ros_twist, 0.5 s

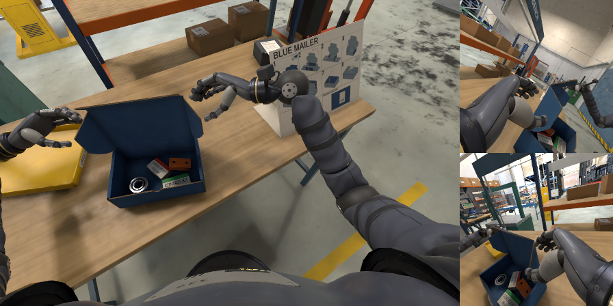R 504 33 1062, -22 78 -59, 86 44 25, 54, tips 15 13 124, 21 82 126, 4 81 125, -12 82 121, -27 84 109. L 489 382 1018, -19 -97 -18, -90 24 -36, 54, tips 15 -12 124, 21 -81 126, 4 -82 125, -12 -82 122, -28 -84 109. Base. Head -5 57. Camera 120 -6 1427, 54 -5 -84, -9 -100 0

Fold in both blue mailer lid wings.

right_twist: {linear: {x: 0.040, y: -0.010, z: -0.069}, angular: {x: 0.67, y: 0.16, z: 0.23}}
right_gripper: {position: 0.054}
right_thumb: {thumb_x: 0.000, thumb_y: 0.000, thumb_z: 0.000}
right_index: {index_x: 0.000, index_y: 0.000, index_z: 0.000}
right_middle: {middle_x: 0.000, middle_y: 0.000, middle_z: 0.000}
right_ring: {ring_x: 0.000, ring_y: 0.000, ring_z: 0.000}
right_little: {little_x: 0.000, little_y: 0.000, little_z: 0.000}
left_twist: {linear: {x: 0.000, y: 0.000, z: 0.000}, angular: {x: 0.00, y: 0.00, z: 0.00}}
left_gripper: {position: 0.054}
left_thumb: {thumb_x: 0.000, thumb_y: 0.000, thumb_z: 0.000}
left_index: {index_x: 0.000, index_y: 0.000, index_z: 0.000}
left_middle: {middle_x: 0.000, middle_y: 0.000, middle_z: 0.000}
left_ring: {ring_x: 0.000, ring_y: 0.000, ring_z: 0.000}
left_little: {little_x: 0.000, little_y: 0.000, little_z: 0.000}
cmd_vel: {linear: {x: 0.000, y: 0.000}, angular: {z: 0.000}}
head: {pan: 0.00, tilt: 0.00}
